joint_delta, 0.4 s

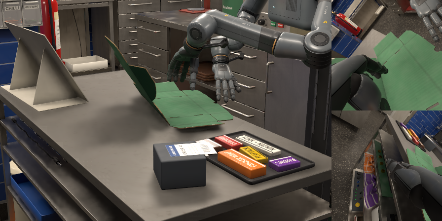R joints -11 57 -45 134 42 -43 -23, 306 -100 821, 3 6 -100, 30 95 7, 28, tips 58 103 74, 33 142 97, 6 153 102, -22 144 97. L joints 31 43 -34 108 73 -71 -43, 540 88 953, 13 0 -99, -4 100 0, 96, tips 17 13 122, 29 -105 124, 6 -107 125, -18 -107 121. Torso joints 730. Base. Camera 1138 1726 1404, -29 -91 -30, -95 31 -1

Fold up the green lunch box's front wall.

R514478482456501517482499t500500500i500499501m500500500r500500500 L505446450413462553460500t499500500i501498500m500500500r501500500
